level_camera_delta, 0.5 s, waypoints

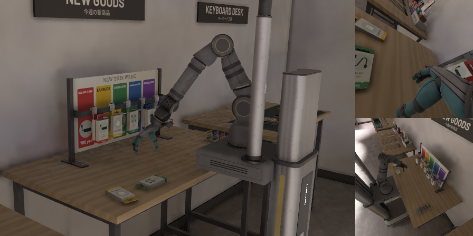R -109 525 1660, 8 99 6, -99 9 -12, 70, tips 13 -2 104, 18 80 106, 4 80 105. Base. Camera 622, 1 22 97, 100 -3 0

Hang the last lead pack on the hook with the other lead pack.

R525521388514575500499t500501500i500500500m500500500
